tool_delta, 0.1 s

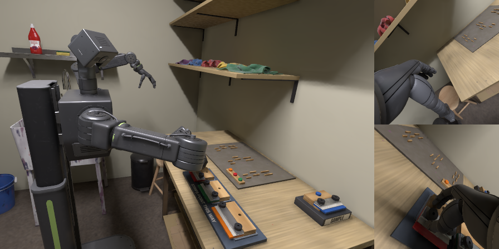R 78 501 869, 0 100 0, 95 0 31, 36, tips 13 15 104, 20 63 105, 5 64 106, -8 34 55, -18 33 48. L -253 187 1324, 0 100 0, -92 0 -39, 81, tips 13 10 103, 18 -89 104, 3 -90 105, -11 -90 102, -24 -88 86. Base. Camera 559, 2 31 95, 100 -6 0

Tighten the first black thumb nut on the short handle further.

R501499491500500496501t500500500i500500500m500500500r500500499l501500500 L500500500500500500500 B500500500
